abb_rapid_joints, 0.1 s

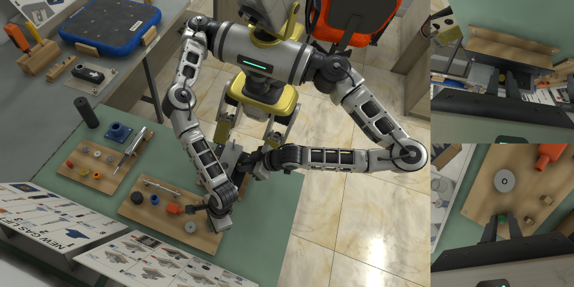R joints 86 -13 -115 48 -86 71 -77, 518 61 785, 13 -11 -99, -65 -76 0, 23. L joints 68 61 -97 132 -103 37 -18, 299 68 829, 5 -68 -73, 100 8 -1, 14. Torso joints 360. Base. Camera 766 188 1665, -51 -25 -83, -45 89 1
T_ROB_R: MoveAbsJ [86.4,-12.6,-115.3,48.1,-85.7,71.5,-77.1], vmax, fine, tool0;
T_ROB_R: g_MoveTo 23.0;
T_ROB_L: MoveAbsJ [67.6,61.3,-96.9,132.4,-103.3,36.8,-18.4], vmax, fine, tool0;
T_ROB_L: g_MoveTo 14.4;
Set_torso [359.9];
Set_base [0.0,0.0,0.0];

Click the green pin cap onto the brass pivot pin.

T_ROB_R: g_MoveTo 0.0;
T_ROB_L: MoveAbsJ [67.6,61.3,-96.9,132.4,-103.3,36.7,-18.4], vmax, fine, tool0;
T_ROB_L: g_MoveTo 0.1;
Set_base [-0.2,0.0,0.0];
